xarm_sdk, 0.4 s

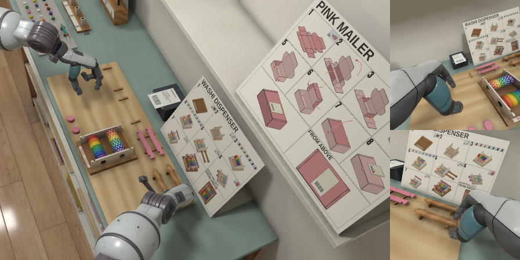R 846 -254 40, 0 34 -94, 100 1 0, 14, tips 21 34 153, 23 83 155, 9 54 93. L 721 238 152, 1 -31 -95, -100 -3 0, 29, tips 22 -24 154, 22 -92 155, 9 -54 92. Base. Camera 403 -839 1388, 39 48 -79, 88 -45 16
right.set_servo_cartesian([845.9, -254.5, 39.9, -180.0, -19.6, 90.3])
right.set_gripper_position(100)
right.move_thumb(21.5, 34.3, 153.4)
right.move_index(22.9, 83.1, 154.5)
right.move_middle(8.7, 54.4, 92.8)
left.set_servo_cartesian([721.1, 238.0, 152.2, 179.9, -18.1, -88.4])
left.set_gripper_position(204)
left.move_thumb(21.5, -23.8, 153.6)
left.move_index(22.0, -91.5, 154.7)
left.move_middle(8.8, -54.0, 92.3)
base.move(0.0, 0.0, 0.0)

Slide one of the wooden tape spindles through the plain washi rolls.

right.set_servo_cartesian([845.8, -254.3, 39.9, -180.0, -19.6, 90.3])
right.set_gripper_position(78)
right.move_thumb(21.5, 37.0, 153.1)
right.move_index(22.9, 79.2, 155.0)
right.move_middle(8.7, 54.4, 93.0)
left.set_servo_cartesian([721.0, 238.0, 152.4, 179.9, -18.1, -88.4])
left.set_gripper_position(205)
left.move_thumb(21.4, -23.5, 153.6)
left.move_index(21.9, -91.3, 154.7)
left.move_middle(8.8, -54.0, 92.5)
base.move(0.1, 0.1, 0.0)
